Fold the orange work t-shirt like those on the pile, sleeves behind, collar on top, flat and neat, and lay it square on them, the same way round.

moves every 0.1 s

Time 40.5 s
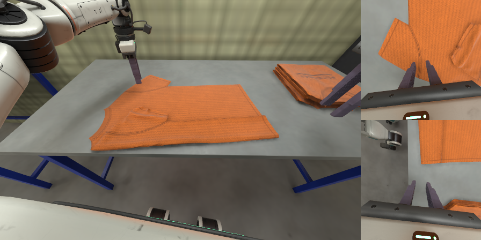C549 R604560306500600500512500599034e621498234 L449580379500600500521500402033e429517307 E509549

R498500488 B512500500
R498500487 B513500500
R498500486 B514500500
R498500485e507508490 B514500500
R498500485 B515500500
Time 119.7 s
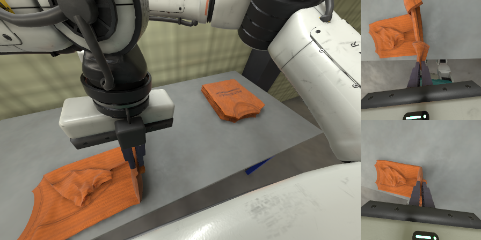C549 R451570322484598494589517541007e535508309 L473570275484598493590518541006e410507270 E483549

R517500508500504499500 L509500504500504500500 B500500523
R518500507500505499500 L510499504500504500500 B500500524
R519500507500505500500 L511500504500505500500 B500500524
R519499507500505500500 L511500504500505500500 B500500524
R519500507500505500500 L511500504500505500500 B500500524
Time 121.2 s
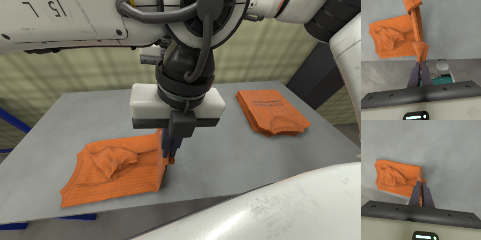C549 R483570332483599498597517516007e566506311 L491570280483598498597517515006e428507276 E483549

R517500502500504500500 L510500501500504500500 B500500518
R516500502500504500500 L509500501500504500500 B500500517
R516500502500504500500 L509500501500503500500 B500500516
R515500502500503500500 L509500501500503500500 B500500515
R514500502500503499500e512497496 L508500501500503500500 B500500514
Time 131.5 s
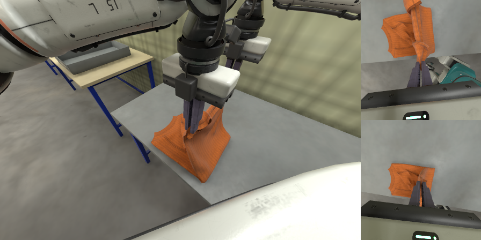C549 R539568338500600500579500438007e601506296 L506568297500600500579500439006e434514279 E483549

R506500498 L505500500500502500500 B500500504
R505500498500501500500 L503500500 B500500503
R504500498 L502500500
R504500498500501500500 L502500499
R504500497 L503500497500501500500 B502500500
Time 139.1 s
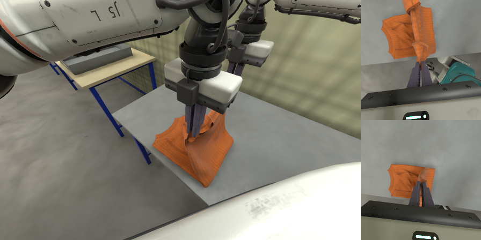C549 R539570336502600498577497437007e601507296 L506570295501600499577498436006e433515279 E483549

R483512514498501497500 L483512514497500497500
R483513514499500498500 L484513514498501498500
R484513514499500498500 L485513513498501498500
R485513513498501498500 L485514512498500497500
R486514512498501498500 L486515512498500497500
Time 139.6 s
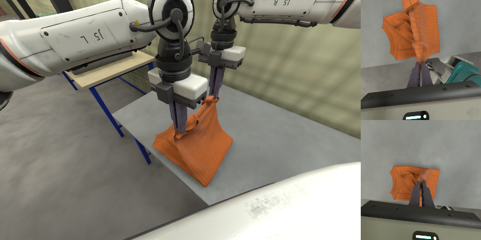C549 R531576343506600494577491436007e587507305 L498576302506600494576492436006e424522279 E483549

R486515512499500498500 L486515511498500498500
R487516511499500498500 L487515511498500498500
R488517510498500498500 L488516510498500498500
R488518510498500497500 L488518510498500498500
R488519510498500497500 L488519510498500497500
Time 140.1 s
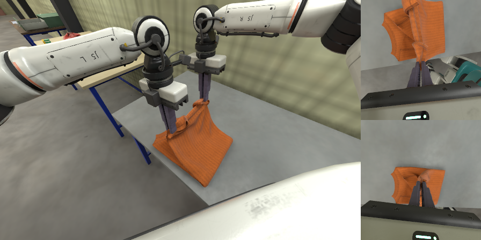C549 R523586350511599489576484436007e575511311 L490586309510599490576485436006e418529279 E483549

R488520510498500498500 L488520509498500497500
R489521510499500498500 L488521509498500498500
R490521509499500498500 L490522509498500498500
R491522508498500498500 L491522508498500497500
R492522507498500497500 L491522507498500497500
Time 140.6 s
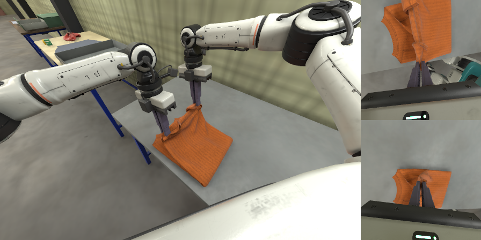C549 R518596355515598486575479437007e562519315 L485597313515598486575480437006e414537278 E483549

R492522506499500497500 L492522506498500498500
R493522506499500498500 L493522505498500498500
R494523505499500499500 L494522505498500498500
R495524504499500499500 L494524505
R495524504499500498500 L495524504499500499500
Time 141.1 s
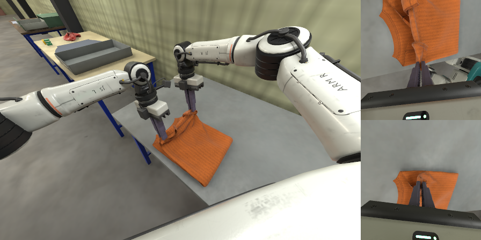C549 R514610358519597482574474438007e552528317 L480611317519596482574474438006e413545277 E483549

R496524504499500498500 L496523503499500498500
R497524503499500498500 L497524503499500498500
R498524503499500499500 L497525503499500499500
R498524502499500499500 L498524501499500499500
R499519501 L499518501499500499500
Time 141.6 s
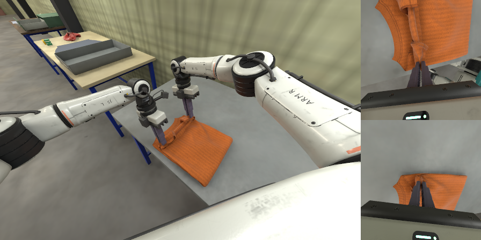C549 R512624359522595479573470439007e542540316 L479624318522595479573470439006e414552276 E483549

R499514500500500499500 L500513500
R500507500 L500507500
L500503500
hold
R500500500
hold
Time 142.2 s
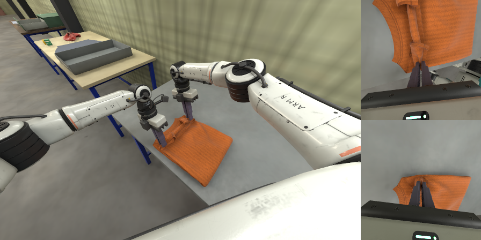C549 R512627360522595479573470439007e540542315 L479628318522595479573470439006e415554276 E483549

R500501500500500500526 L500500500500500500526
R500502500501499502500 L500501500501499501500
R500503500503498504500 L500502500503498503500
R500503500506499506500 L501502500506498506500
R499503500507500508500e533483505 L500503500507499508500
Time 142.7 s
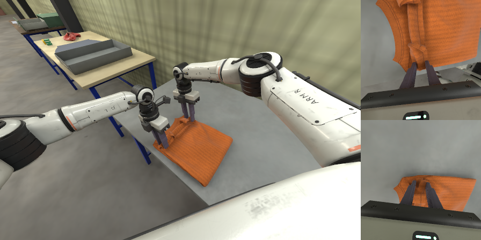C549 R512629359516598486576479438033e547539317 L479628318516598486576479439032e414553276 E483549

R499502501507500509500 L499503501507500508500
R498503501507500509500 L499503502507500508500
R497504502507500508500 L498504502507500508500
R496503504506500507500 L496503503507500507500
R494503505504500505500 L494503505504500504500
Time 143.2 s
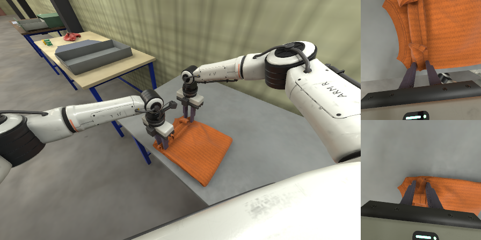C549 R510631361502600498578497437033e562534317 L477630319503600498578497437032e416550277 E483549

R493503505502500502497 L493503506502500502500
R492503506 L492503506
R491502507 L491502507
R491502508 L490501508
R491502508 L490501508
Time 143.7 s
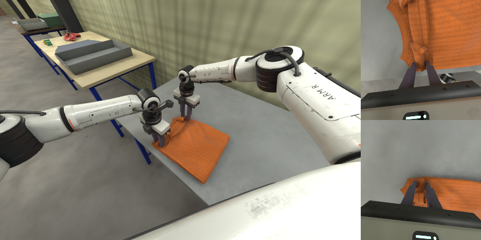C549 R506631365501600499578499437030e557536317 L473631324501600500578499437032e415550277 E483549

R491502508 L490501508
R490501508 L490501508
R490501509501500501503 L490501508
R490501509 L490500508
R490500508 L491499507
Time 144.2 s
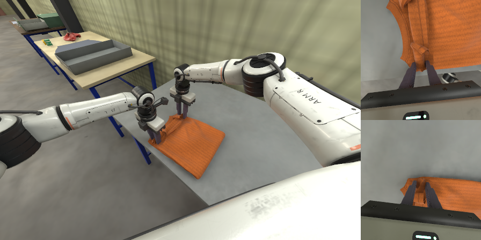C549 R500632369500600499578500437032e549539317 L467631328501600500578499437032e414550277 E483549

R491498507 L491498507
R493494506 L492494507
R495489505 L495488505
R498483502 L499482501
R502479498 L503480498
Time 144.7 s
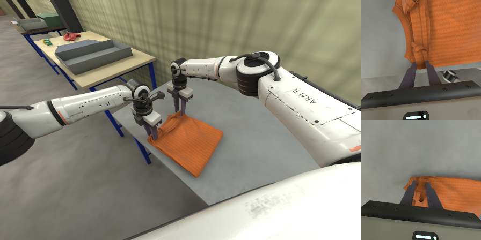C549 R498625371500600500578500437033e545539316 L465625330501600500578499437032e413547276 E483549

R507481495 L506481495
R509485494 L509486493
R506492495 L506492495
hold
hold
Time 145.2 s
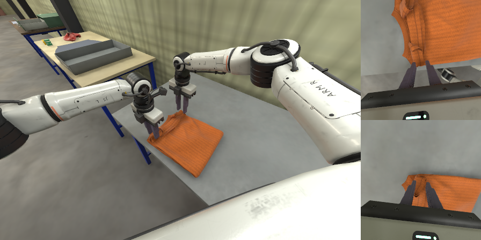C549 R501620369500600500578500437033e552533317 L467620328501600500578499437032e412544277 E483549

hold
hold
R494500503500500500467 L497500506500500501468
R488501506500499500500 L492501514500499501500
R483502509500498499500 L488502519
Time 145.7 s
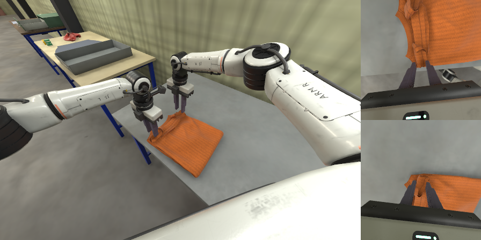C549 R498620370500600500578500437033e548534317 L466620331500600500578500438032e413544277 E483549

R482503510500498499500 L487503520500498500500
R486505506500498500500 L491505516
R492509503 L495508510501499501500
R496516502 L498516506
R497523501 L499523504
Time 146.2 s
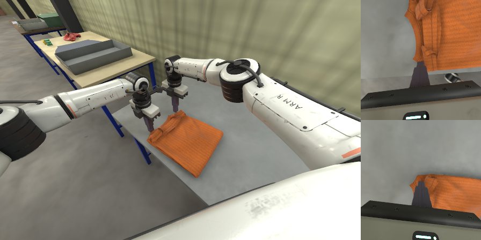C549 R491626373500600499580499439000e535542314 L462626338499600500579500439000e418546279 E483549

R498524500 L499524502
R499519500 L499519501
R500510500 L500510500
hold
hold
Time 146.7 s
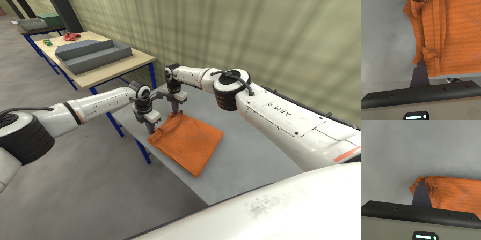C549 R491633373500600499580500439000e532547313 L461633338499600500579500439000e419550278 E483549

L500500500
hold
R500501500 L500501500
R500502500 L500502500
L500504500
R500502500 L500504500
L500504499
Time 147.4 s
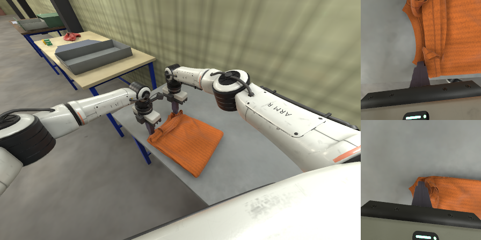C549 R491633373500600500580500439000e531548312 L461634339499600500580500439000e420551278 E483549

R500502500 L500504500
L500504500
R500502500 L500504500
R500502500 L500505500
R499503500
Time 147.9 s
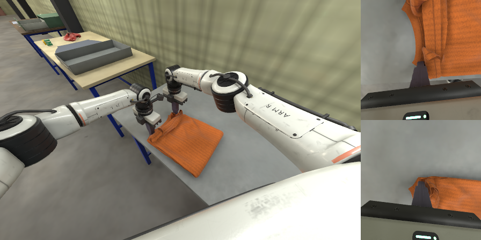C549 R491634373500600500580500439000e531549312 L461635339499600500579501439000e420552278 E483549

R500503500 L500504500
R500503500
R500503501
hold
hold
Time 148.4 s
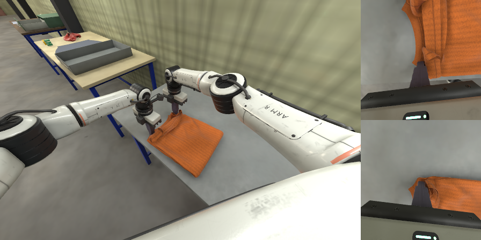C549 R491635373500600500580500439000e530549312 L461635339499600500579501439000e420552279 E483549

hold
hold
R502503499500500500521 L502503498497500496519
R504503497 L504503497494500493500
R506503496 L504502497493500493500
R506503496 L505501496493500494500
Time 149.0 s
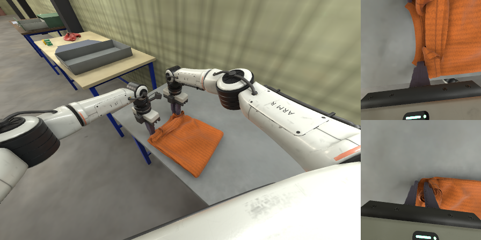C549 R492635372500600500580500439020e535547314 L462635338506600495579492440000e421553279 E483549

L502502497496499496500
hold
hold
hold
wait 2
R500503500500499501500
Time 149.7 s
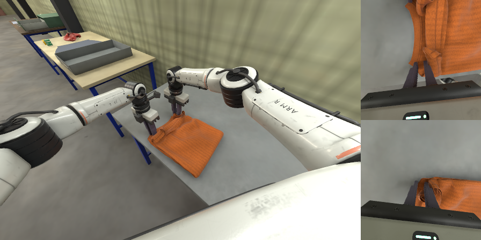C549 R493635372500600500580500439021e537546314 L463635337511599491579486441019e421553279 E483549

R499503501
R497502502501500502500
R495502503502500503500
R494503505503500503500
R493502505503500503500
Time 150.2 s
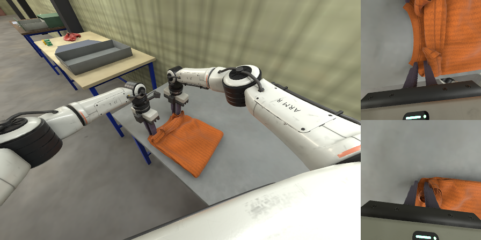C549 R491635373497600503580504440021e538546315 L463635337510599491579486441019e421553279 E483549

R494502504502500503500
R495503504502500503500
hold
R498503501
R499503501
hold
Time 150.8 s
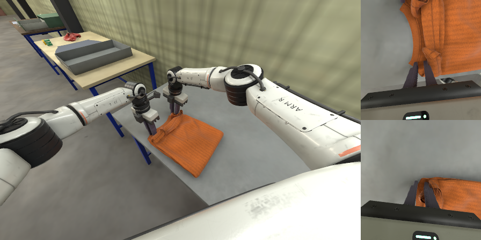C549 R489634374494600506580508440021e539545315 L463635338511599491579486441019e421553279 E483549

hold
R499499501 L499499500499501501500
R499494501501500501500 L498494500500501502500
R499487502501501502500 L499488501501500502500
R500482501501501502500 L499482500502500503500
R501481499 L501480500502500503500
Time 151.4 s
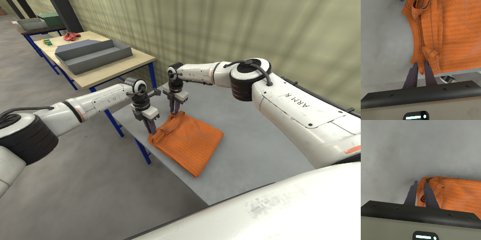C549 R489630375492599507579510440021e543541316 L463631337508599492579489440019e420550279 E483549

R502481498 L502482499502500502500
R504481497499500499500 L504483497502500502500
R506482495 L506484496502500502500
R506486495 L506487496501500502500
R505491496 L504492496
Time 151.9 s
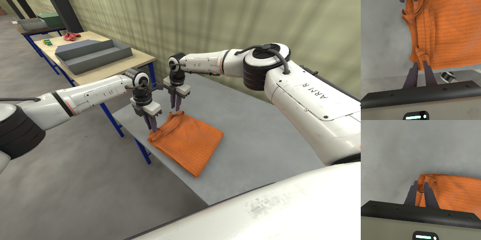C549 R491620373493600507579510440021e548534317 L465621336503600496580496440019e418545279 E483549

R503495498 L502496498
L501499500500500500500
hold
hold
hold
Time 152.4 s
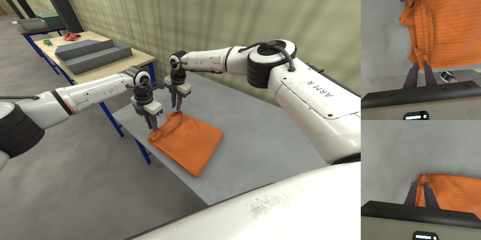C549 R492618372493600506579510440021e550533317 L466620335502600496580496440019e418544279 E483549

hold
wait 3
R504500495499500499479 L504500496501500500481
R510500490 L509500492502500501500
R515500487 L514500488502500502500
R518500484499499499500 L518501486502500502500
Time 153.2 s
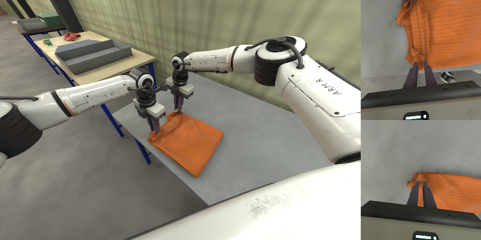C549 R496618368494600506579509439002e555531317 L470620332501600499580498439017e418544279 E483549

R519501484 L518503486502500502500
R517503486498500499500 L516505487502500502500
R516511488498500499500 L514510489502500502500
R514519490 L513516491502500502500
R510524493499500499500 L509520493
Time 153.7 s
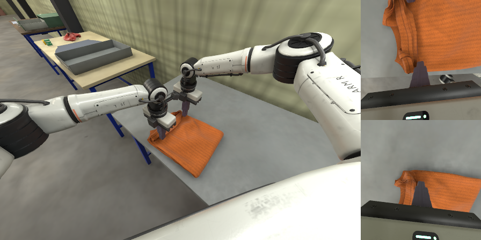C549 R505623361495600504580506440000e565530317 L478624326497600503580504440000e420545279 E483549

R506524496 L504521496501500501500
R502519499500500499500 L501519499
R500514499 L501513500
R500508500 L501507500
hold
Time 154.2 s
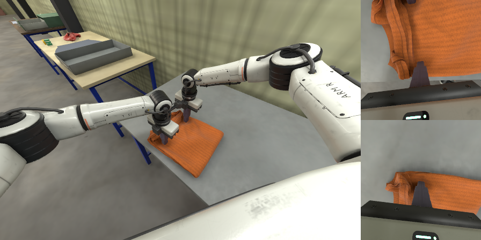C549 R507632360497600503580505440000e565535317 L479633324496600504580506440000e422550279 E483549

hold
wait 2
R500501500 L499501500
R500502500 L499502500
R500503500 L500504500
R500503500 L500504500
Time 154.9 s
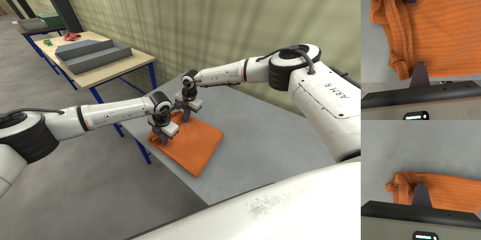C549 R507633360497600503580505440000e565535317 L479633325496600504580506440000e422550279 E483549

R500503500 L500504500
R500503500 L500504500
hold
R500503500 L500504500
hold
R500503500
R500504500
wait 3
R492503506501500502540 L491503506501500501540
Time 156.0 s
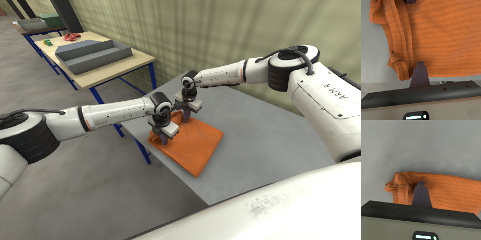C549 R506634360496600504580505440000e564536317 L479634325496600504580506440000e422550279 E483549

R485503511502500503540 L485503511502500502540
R488503509501500502540 L487503510501500502540
R495503504501500501540 L494503504500500501540
R500504500500500500523 L499504500500500500532
hold
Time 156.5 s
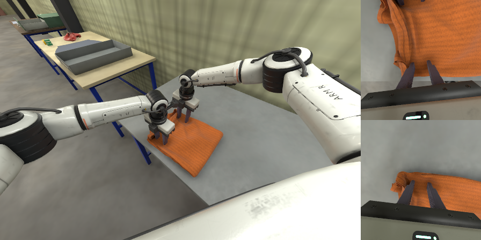C549 R502633364493600506579509440041e562537318 L475633328494600506579509440041e421550279 E483549

hold
hold
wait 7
R495505504499500498539 L495505503498500499539
R490506509498500497500 L490505507497500498500
R491505507 L490505507
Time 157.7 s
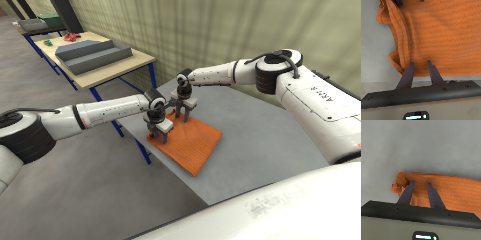C549 R500633365496600504580506440050e556539318 L473634330496600504579505439041e420550279 E483549

R496505503
hold
R501505499500500500500
hold
R501505500
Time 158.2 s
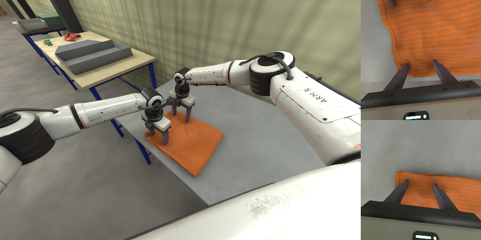C549 R499633366497600504580505440080e554539318 L472633331497600503580505440079e420550279 E483549

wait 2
R500505500500499500500 L501505498500499501500
R498505499500497500500 L501504496500497501500
R495504499500495500500 L502504493500495501500
R492504499500492501500 L503504491500492500500
R489504499501490501500 L504504490500491500500
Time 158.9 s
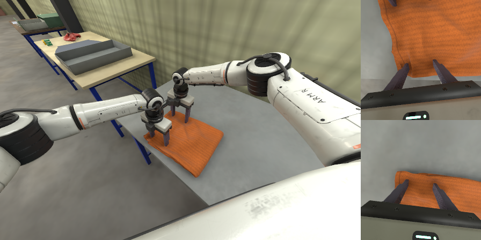C549 R497633366497600503584504446080e552540318 L472633328497600503584505446079e419550279 E483549

R488503499501490501500 L504504489500490501500
R489503498500491501500 L504504489500490501500
R490503497500491501500 L504504489500491501500
R490503496501490501500 L505504489500491501500
R490503496501490501500 L505505489499490501500
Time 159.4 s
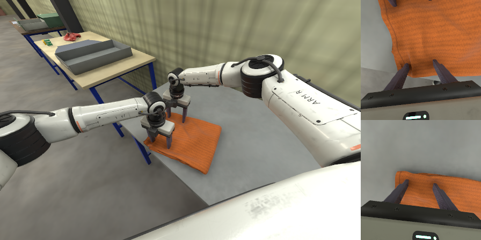C549 R492633364497600502592504462080e549540317 L475633323496600503592505462079e418550278 E483549

R490503496500490501500 L506505489499490501500
R491503495500490501500 L507504489500491500500
R491502494500490502500 L507504489500491500500
R491502493500490502500 L507505489499490501500
R492503493500491501500 L507504489499490501500
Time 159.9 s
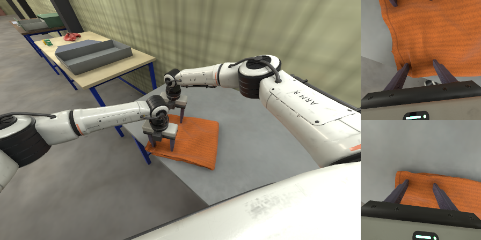C549 R488633361496600502598504480080e547541317 L478633318496600502598505480079e418551278 E483549

R491503492500491501500 L508504489500490501500
R491502491500490501500 L508504489500491501500
R491502491500490501500 L509504489499491501500
R492503491500490501500 L509504489499490501500
R492503491500490501500 L510504489500490501500
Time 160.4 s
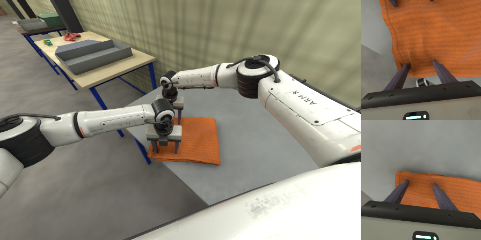C549 R484633357496600501600504498080e546540317 L482633313495600501600505498079e419552278 E483549

R493502492499491501500 L509504490500492501500
R494502492499493501500 L507504492499494501500
R496503495500496501500 L504504494499496501500
hold
L501504498
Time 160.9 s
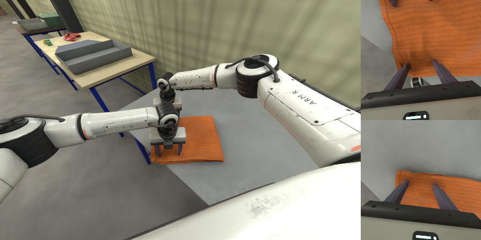C549 R482633354496600501600504508080e545540317 L485633310495600501600505508080e421553278 E483549

hold
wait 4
R498502498499499501500 L501503497499499501500
R497502495499497501500 L504503495499497501500
R495502492500494501500 L507504493499495501500
R495502489500492501500 L510503491499492501500
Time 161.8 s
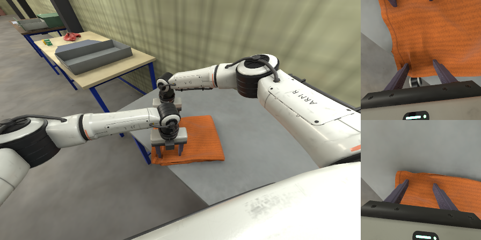C549 R481633352496600501599504513080e545540317 L486633308495600500599505513079e422553279 E483549

R495502488499491501500 L511503489499491501500
R495502487499490501500 L511504488499491500500
R494502486499490501500 L511504488499490500500
R494502485499490502500 L511503489499490501500
R495502484499490502500 L511503489499491501500
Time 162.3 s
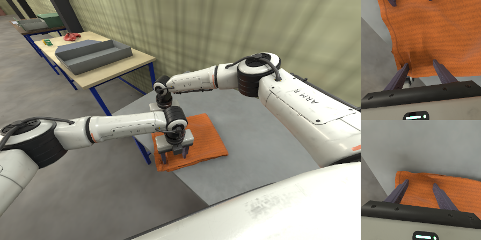C549 R479633345495600499595505531080e546539317 L492633303496600499595505531080e425555279 E483549

R495502484499490501500 L511504489499491501500
R494502484499490501500 L511503489499490501500
R495502483499490501500 L511503488499490501500
R496502482500490501500 L512504488499491501500
R496502481500490501500 L512503489499491501500
